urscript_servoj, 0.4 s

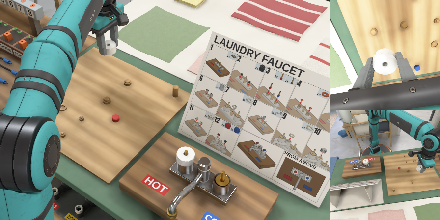R joints -20 14 78 0 87 -62, 756 257 161, 0 0 -100, -99 13 0, 42. Camera 4 -327 873, 61 32 -72, 47 -88 0
servoj([-0.3527, 0.2441, 1.3680, 0.0018, 1.5244, -1.0897])
rq_move(158)

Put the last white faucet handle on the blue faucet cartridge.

servoj([-0.2263, 0.1015, 1.5180, -0.0020, 1.5212, -1.2150])
rq_move(184)
